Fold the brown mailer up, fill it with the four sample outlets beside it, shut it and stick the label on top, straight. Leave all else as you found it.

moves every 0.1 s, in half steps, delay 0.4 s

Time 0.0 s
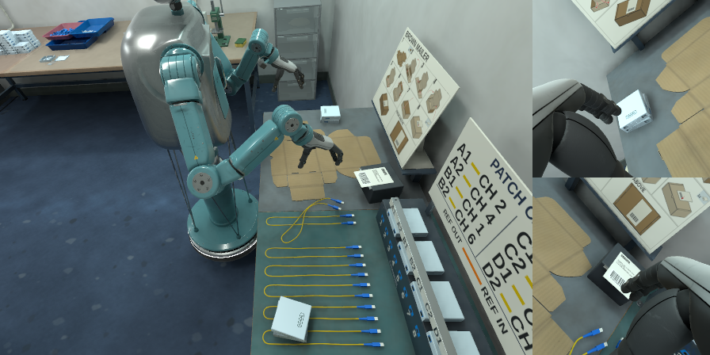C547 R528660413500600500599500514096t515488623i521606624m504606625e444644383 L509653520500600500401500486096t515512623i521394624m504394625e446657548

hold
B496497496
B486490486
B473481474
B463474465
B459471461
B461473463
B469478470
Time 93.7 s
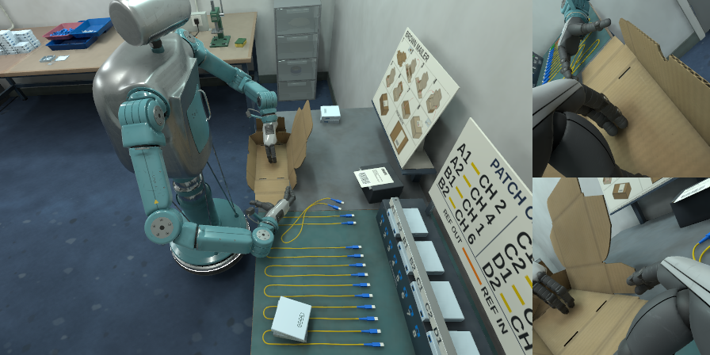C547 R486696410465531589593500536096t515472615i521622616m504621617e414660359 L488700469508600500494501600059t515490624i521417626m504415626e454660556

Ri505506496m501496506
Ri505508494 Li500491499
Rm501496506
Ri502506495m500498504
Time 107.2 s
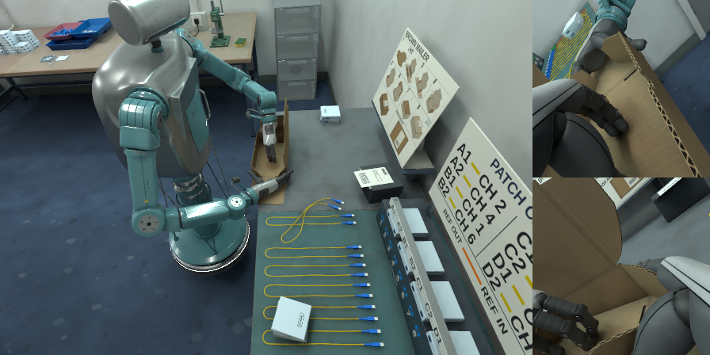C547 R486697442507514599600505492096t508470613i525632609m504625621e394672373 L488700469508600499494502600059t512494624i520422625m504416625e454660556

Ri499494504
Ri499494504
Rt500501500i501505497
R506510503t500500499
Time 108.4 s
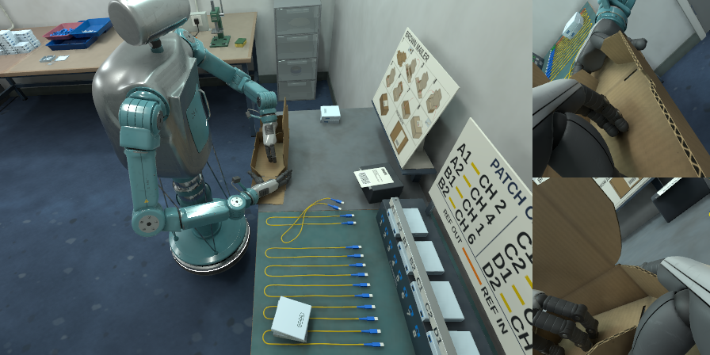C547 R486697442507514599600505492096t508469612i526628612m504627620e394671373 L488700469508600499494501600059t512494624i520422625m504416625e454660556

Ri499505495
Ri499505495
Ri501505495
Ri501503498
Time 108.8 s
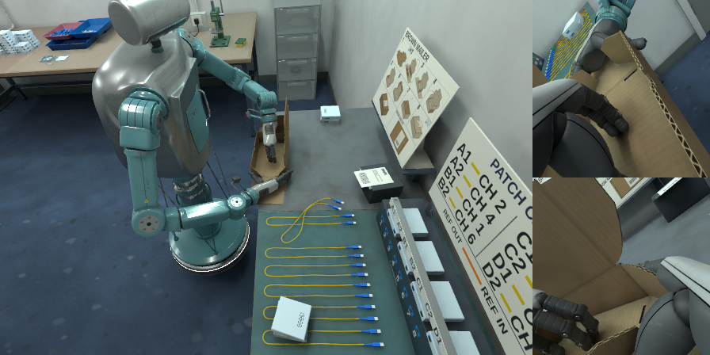C547 R486697442507514599600505492096t508469612i525632609m504627620e394672373 L488700469508600499494502600059t512494624i520422625m504416625e454660556

Ri501501499
Ri501500500
Ri501498502
Ri501496503
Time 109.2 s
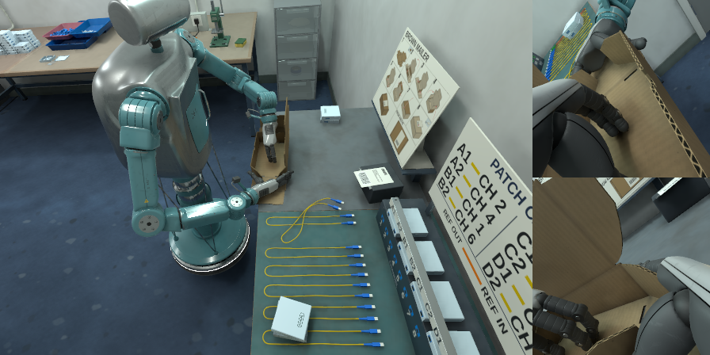C547 R486697442507514599600505492096t508469612i524635606m504627620e394672373 L488700469508600499494502600059t512494624i520422625m504416625e454660556

Ri501498502
Ri501500500 Lt503493501m500502500
Ri500500499 Lt503485500i501497501m500505499
R508510501i499504496 L500528502t504475498i500504500m500508499
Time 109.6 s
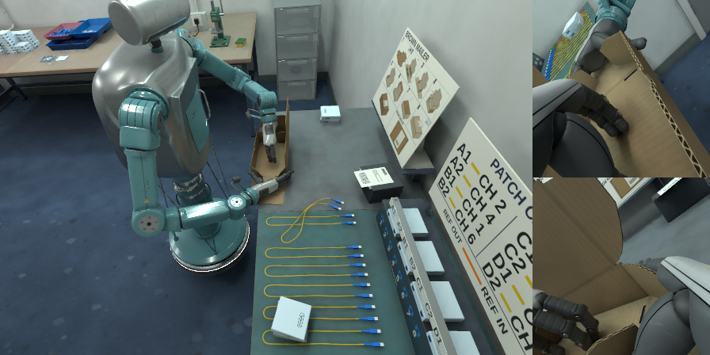C547 R486697442507514599600505492096t508469611i525635607m504627620e394672373 L488700469508600499494502600059t512494624i520422625m504416625e454660556

R510510502i498505495 L501518504504502503500t505466495i500510499m500510498
Ri497505495 L503504509504508503500t504470496
Ri499505495 L504490513502510502500t502490498m500502500
Ri501502498 L506474513502510500500t499520503i501494501m500494501
Ri503504496 L505450507502508500500t499524504i501488502m500492502
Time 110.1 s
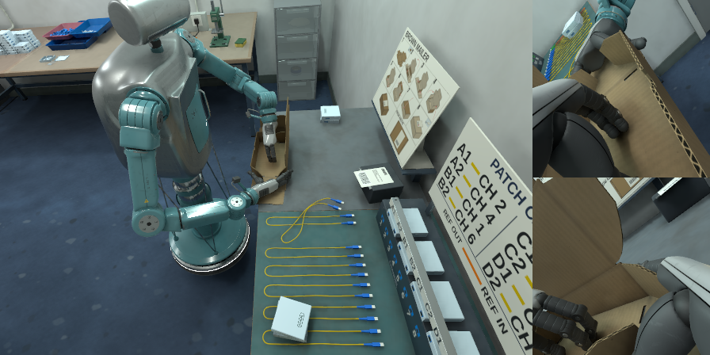C547 R486697442507514599600505492096t508469612i526632609m504627620e394672373 L488700469508600499494501600054t512490624i520422625m504421625e454660556

Ri504505495m499500501 L504440503i501490501m500494501
Ri504505495 L502464500500502502500
Ri503505495 Lt500502500
Rm499498502
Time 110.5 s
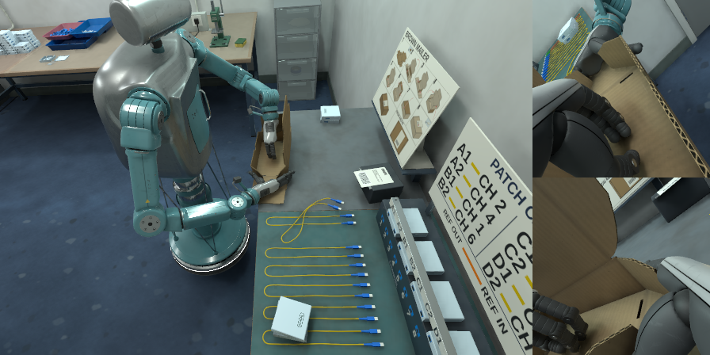C547 R487697442507513599600505492096t508469612i524635606m504627620e394672374 L488697471507600500500500600025t516468622i520429624m504426624e456658558

R502502500500500500500i498500500 L502500500
Ri495496504m499497501
Ri494493507m500499499
Ri497492506m501502497
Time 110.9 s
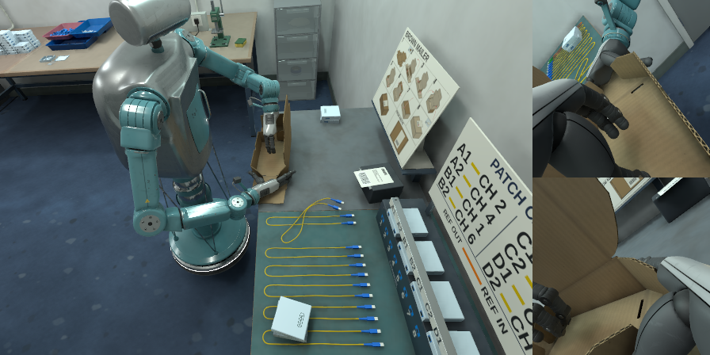C547 R487697442507513599600505492096t507469612i528639602m504627621e394672374 L489689471507600500503500600052t515487624i521420625m504420625e458655558

Ri500493505m502503496
Ri503495504
R500502500m501500500
Ri501500500m499499502
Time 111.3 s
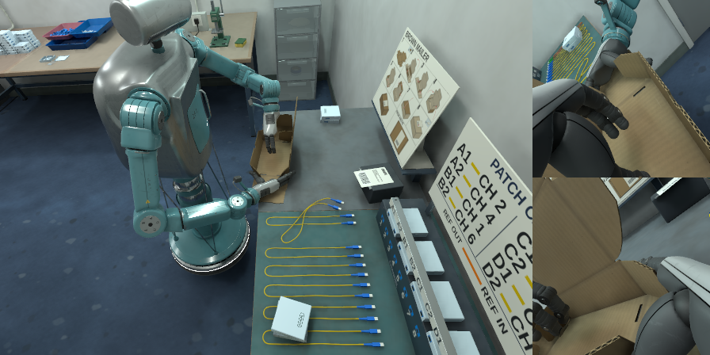C547 R487697442507514599600505492096t508470612i523636606m503626621e394671373 L489689471507600500503500600052t515486624i521420625m504420625e458655558

R500506502507498497500i500502499 L500496498
R498508502511496496500i499504497 L498484498
R498510502511496496500i499502499 L500456498
R498512502509496497500i499502498m500499501 L502428500500502500500
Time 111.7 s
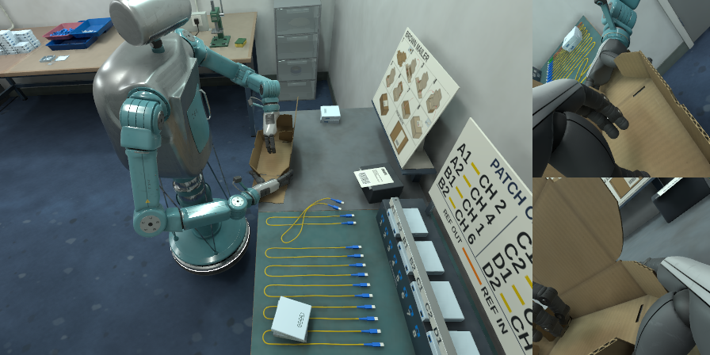C547 R487697442507514599600505492096t508470612i525630610m505628618e394672373 L489689471507600500503500600052t515486624i521420625m504420625e458655558

Ri500505495m499498502 L497418518492502501500
Rm499497502 L494426544483502503500
Ri501505495m498496502 L489444571474504508500
Ri502505495m497496502 L487460585468506508500
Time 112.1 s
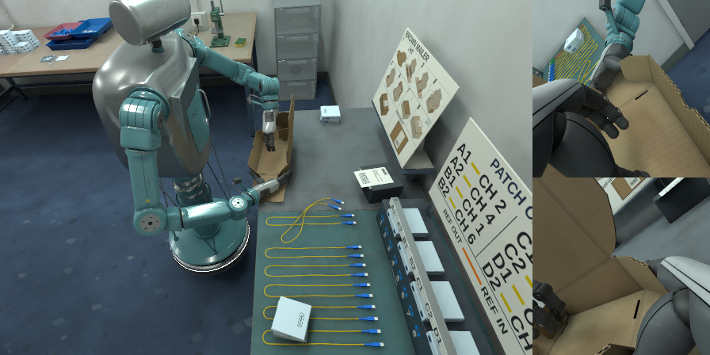C547 R487697442506512599600504493096t508470612i525633609m504628620e394672375 L489684471507600500502500600052t515486624i521420625m504420625e460653558

Rm497497501 L486472591466504510500
L487478593464504510500
L489492596464504508500
L493506596464504506500
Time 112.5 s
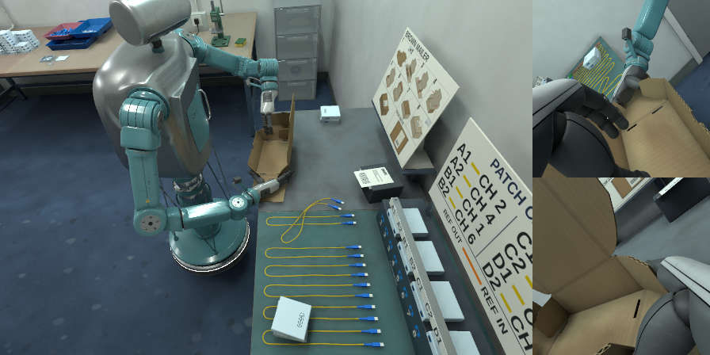C547 R487697442506513599600504493096t508470612i525635607m505627621e394672374 L487669479505599489504511599052t515486624i521419625m504420625e458649567

L497518595465504504500
L499524593465504504500
L498538581465504504500
L499556561467502504500
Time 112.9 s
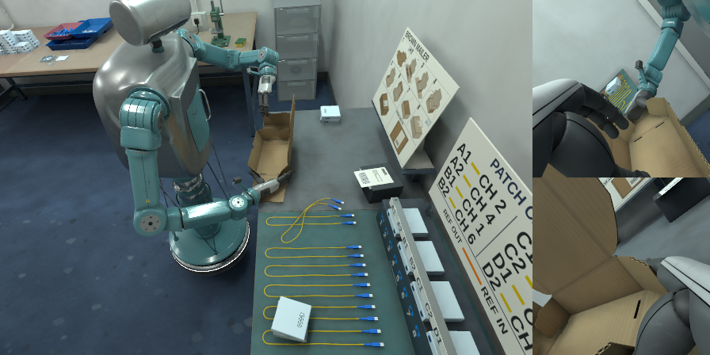C547 R487697442506513599600504493096t508470612i526637605m503626621e394672374 L484664498498593463506537593052t515486624i521419625m504420625e441647585

L500572533475502504500
L501580508481502503500
L498572489489500502500
L499556484496500501500
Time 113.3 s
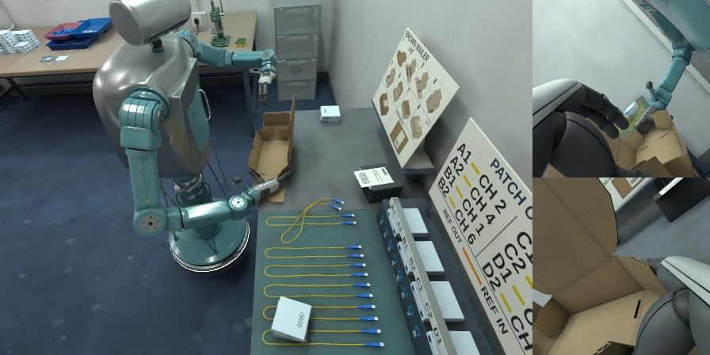C547 R487697442506513599600504493096t508470612i526637604m503626621e394672374 L483669518495578438508562578052t515486624i521419625m504420625e424650590

L500532488
L501514494
hold
hold
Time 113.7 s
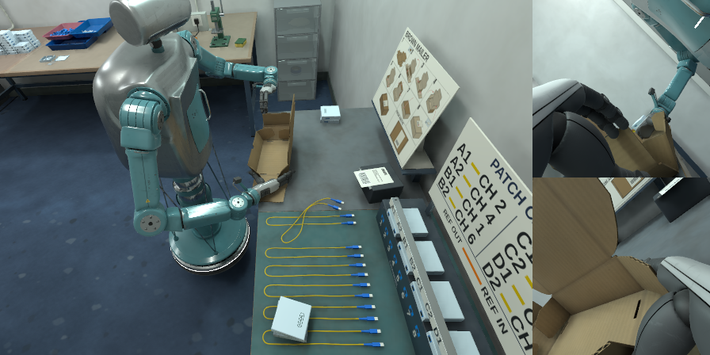C547 R487697442506513599600504493096t508470612i526637604m503626621e394672374 L482683519493569428507572569052t515486624i521419625m504420625e424658584

L518484515500504500500t500502500i500499500m500499500
L533464530502508500500t500506500i500494500m500494500
R500510500 L530432526510506500500
L515410505521502498500e520452534
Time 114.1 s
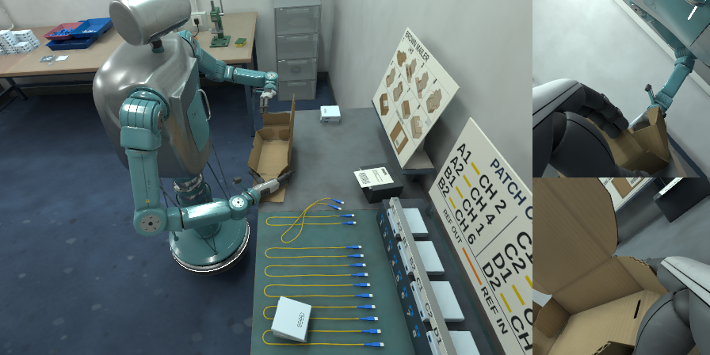C547 R487697442506513599600504493096t508470612i526637604m503626621e394672374 L482686518493569428507572569052t515486624i521420625m504420625e424659583

L508416467529500495500e521454530
L506438432533498496500e534466512
L506460410535496496500
L506474401538496495500
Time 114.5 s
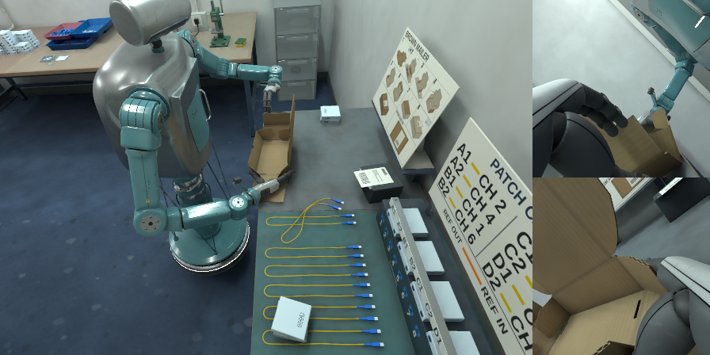C547 R487697442506513599600505493096t508470612i526637604m503626621e394672374 L487678522490571431510570571060t515491624i521415625m504415625e429656585

L508488398538496495500
L511500396536494492500
L514514399536494490500
L516528401536496490500
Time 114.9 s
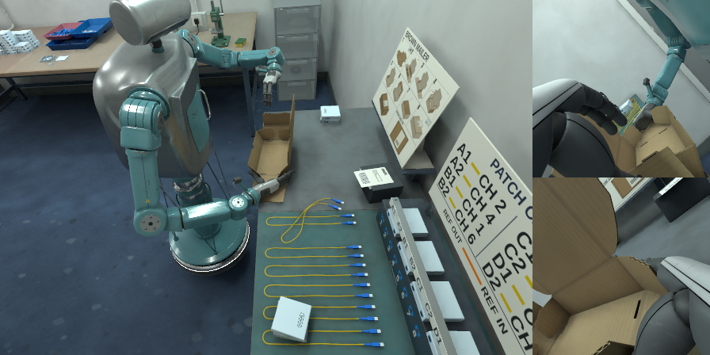C547 R487697442506513599600504493096t508470612i526638604m503626621e394672374 L488665511493586450511550586063t515492624i521414625m504414625e436648588

L518540402534496490500
L518550410532494490500
L513568439522496492500
L505584470511498496500
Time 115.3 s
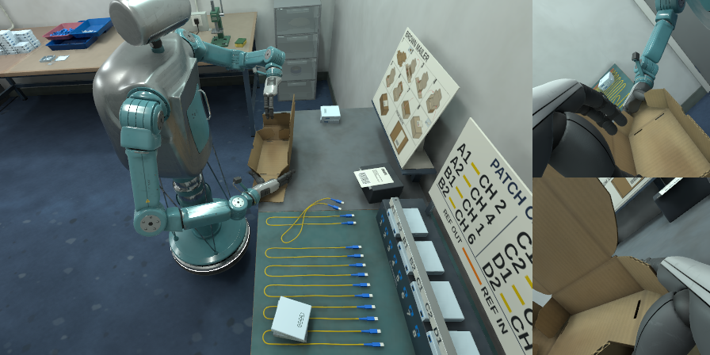C547 R487697442506513599600504493096t508470612i526638604m503626621e394672374 L490665491500597476510524597063t515492624i521414625m504414625e452647577

L502594490
L501592496
L500576500
L500558500
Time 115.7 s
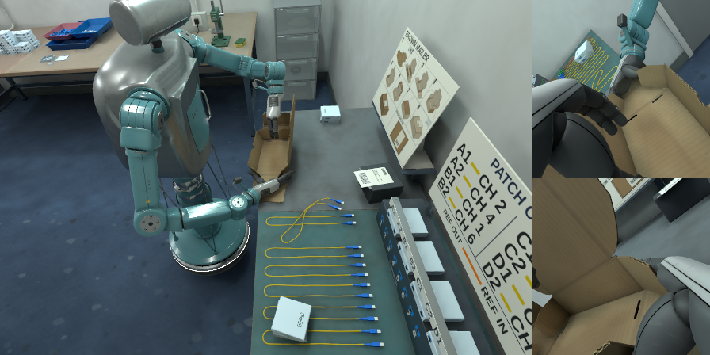C547 R487697442506513599600504493096t508470612i526638604m503626621e394672374 L493678474507600499507501600063t515492624i521414625m504414625e463649559

L500540500
L502528500
L502522498
L500522500
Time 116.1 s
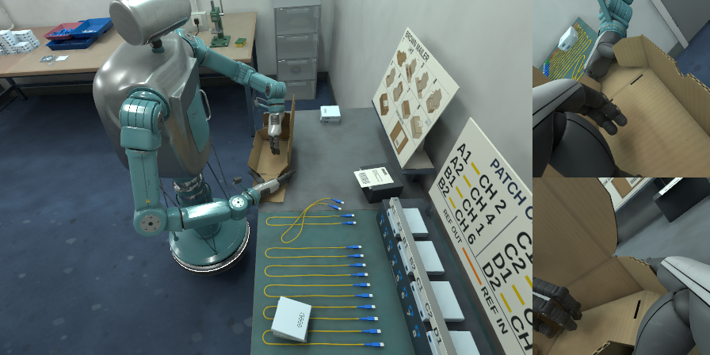C547 R487697442506513599600504493096t508470612i526638604m503626621e394672374 L493695474507600500507500600063t515492624i521414625m504414625e458655558

L500520500
hold
hold
L500522502
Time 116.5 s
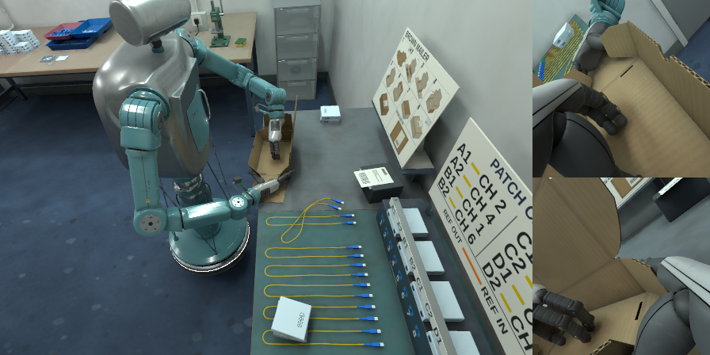C547 R487697442506513599600505493096t508470612i526638604m501626621e395672374 L494699473507600499507501600063t515493624i522414625m504414625e457656558

L500526502i499498500
R500504502509502496500 Li499498501
R499498504505508497500
R501496508505512497500 L499526504t501497501i499497501
R502494511507512495500 Li499496500
R504496509507504497500i499496504m504500500 L499526504504500501500t501496501i500495500
